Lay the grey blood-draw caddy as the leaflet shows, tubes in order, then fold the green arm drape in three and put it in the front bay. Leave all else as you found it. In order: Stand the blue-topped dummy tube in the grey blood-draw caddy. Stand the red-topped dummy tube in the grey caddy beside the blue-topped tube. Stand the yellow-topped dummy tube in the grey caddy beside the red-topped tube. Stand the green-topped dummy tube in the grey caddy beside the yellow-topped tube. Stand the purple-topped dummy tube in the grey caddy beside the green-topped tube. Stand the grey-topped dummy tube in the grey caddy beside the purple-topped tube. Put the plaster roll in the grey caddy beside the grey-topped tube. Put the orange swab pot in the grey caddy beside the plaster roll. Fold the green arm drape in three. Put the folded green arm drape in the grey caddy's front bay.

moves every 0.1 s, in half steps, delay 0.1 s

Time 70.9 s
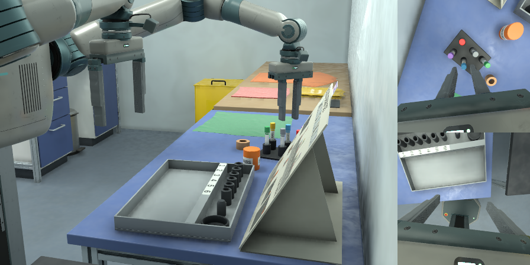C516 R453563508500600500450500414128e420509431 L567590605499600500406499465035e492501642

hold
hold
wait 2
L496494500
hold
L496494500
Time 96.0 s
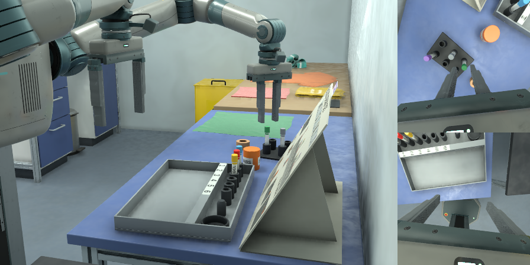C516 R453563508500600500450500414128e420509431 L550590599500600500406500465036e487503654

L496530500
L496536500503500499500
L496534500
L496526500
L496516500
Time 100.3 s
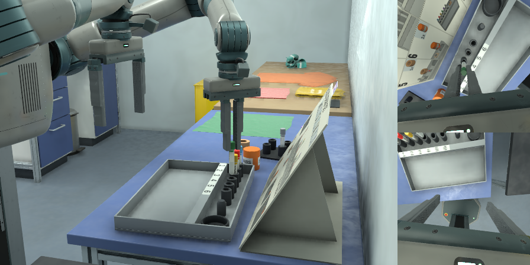C516 R453563508500600500450500414128e420509431 L517588525500600501406500465015e499496605

L499506502
L500520500
L498540499
L498552499
L497552501
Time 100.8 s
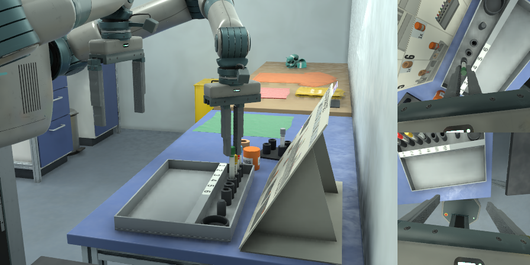C516 R453563508500600500450500414128e420509431 L517592525500600501406500465015e500497604

L497538501
hold
hold
hold
hold
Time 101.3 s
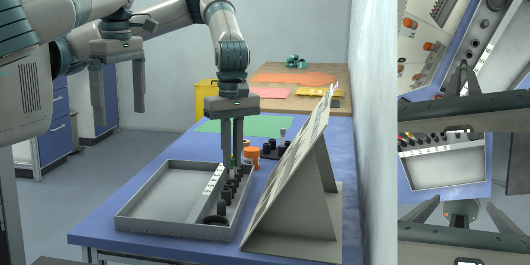C516 R453563508500600500450500414128e420509431 L517599525500600500406500465015e501501603

L498498499499500502520
hold
hold
L497498501
L497496501
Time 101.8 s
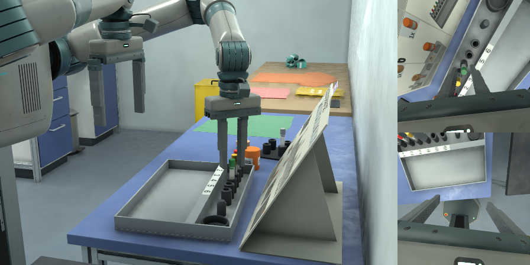C516 R453563508500600500450500414128e420509431 L517599525500600500406499465035e501501603

L497482501
L499464502
L513442517e493484519
L529432538e493484540
L553444568e495496560
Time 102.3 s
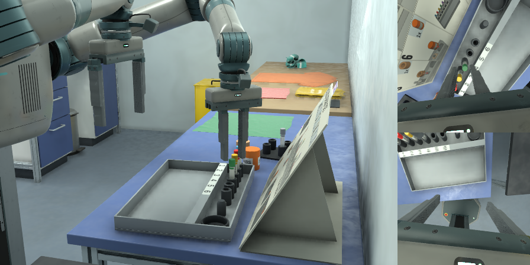C516 R453563508500600500450500414128e420509431 L518592527500600500406500465035e501499605

L571468588e496510570
L584490602e497520572
L588500607
R498498499 L588502607e493508556
L587502609e493508547
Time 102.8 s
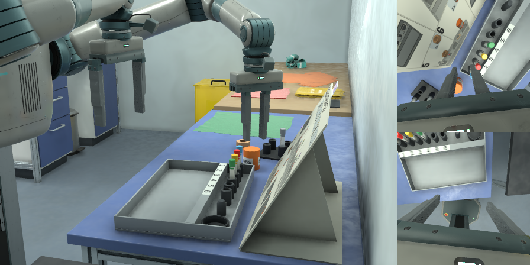C516 R453563508500600500450500414128e420509431 L535587547499600499406499465035e499500621

L586502606e493510540
L586504606e493508531
L588502607e496510523
L588500607
L588502607
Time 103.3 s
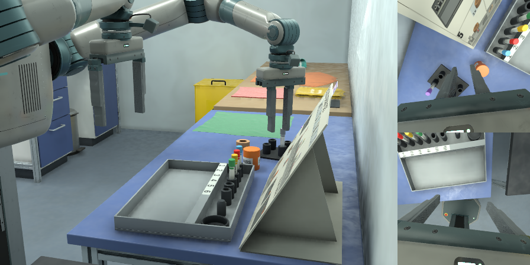C516 R453563508500600500450500414128e420509431 L555588571499600499406499465035e497502631

L586504606e508524502
L584502602e510522492
L577502594e510522483
L559500574
L541500552
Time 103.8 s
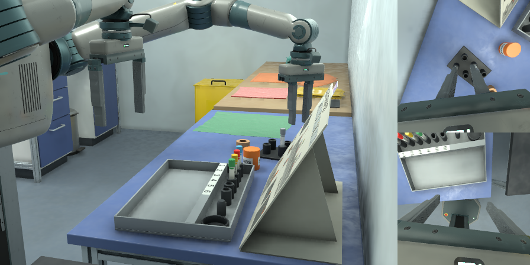C516 R453563508500600500450500414128e420509431 L573590594499600499406499465035e498506632

L521498528
hold
hold
hold
hold
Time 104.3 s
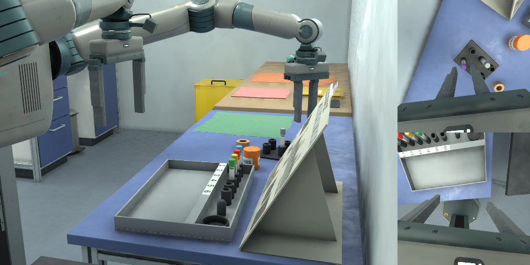C516 R453563508500600500450500414128e420509431 L577590599499600500406499465035e499509631

hold
L498514499501500498500
L498530499
L497544498
L499542497e506512482
L497528498
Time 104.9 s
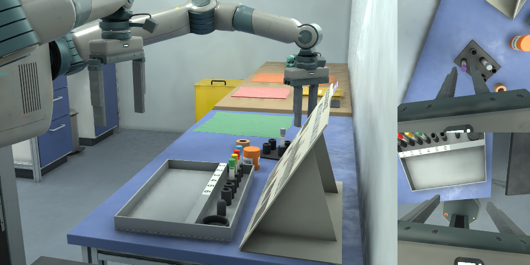C516 R453563508500600500450500414128e420509431 L578594598500600500406500465035e500511631

hold
hold
hold
hold
L498498499501498498477
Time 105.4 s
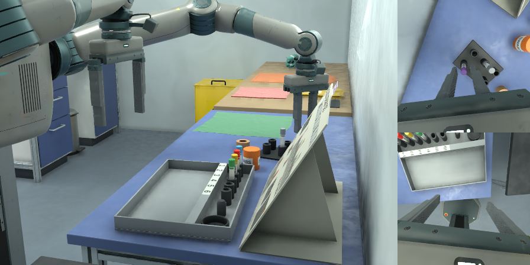C516 R453563508500600500450500414128e420509431 L578598598500600500406500465035e500511630

hold
hold
L496496500
L496494500
L496482500500500500495
L496464500
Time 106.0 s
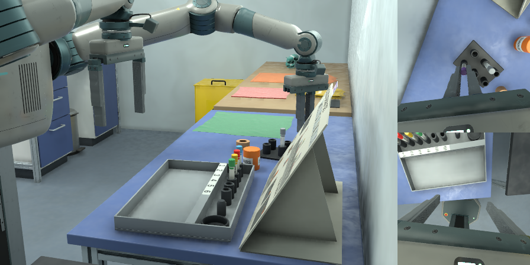C516 R453563508500600500450500414128e420509431 L578598598501600501407501464015e500510630

L497432498
L495406497
L484390484
L469390466
L447416436
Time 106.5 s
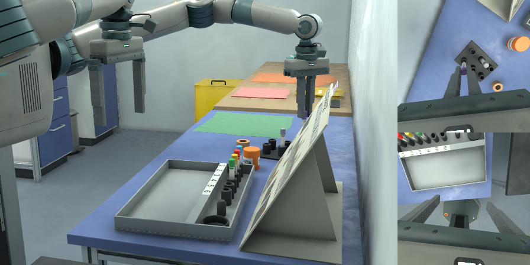C516 R453563508500600500450500414128e420509431 L577584597501600500407501464015e498504630

L430448415
L419476401
L416490395
L414496394
L414498394
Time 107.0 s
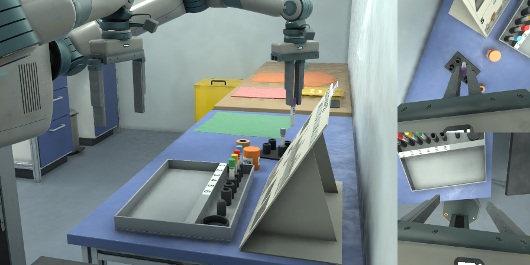C516 R453563508500600500450500414128e420509431 L564573580501600501407502464015e494493629

L414498394
L414498394
L414498394
L414498394
L414498394e504492442
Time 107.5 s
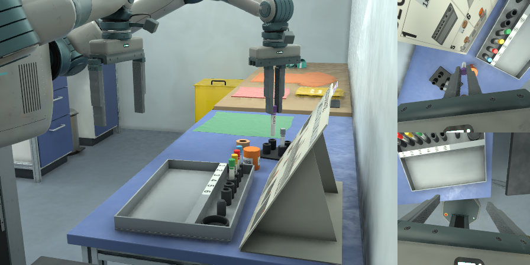C516 R453563508500600500450500414128e420509431 L545573556501600501407501464015e493486620

L414498394e508498440
L414500394e515514444
L416500395e526540448
L416506398e542580453
L424510404497502501500e550610458
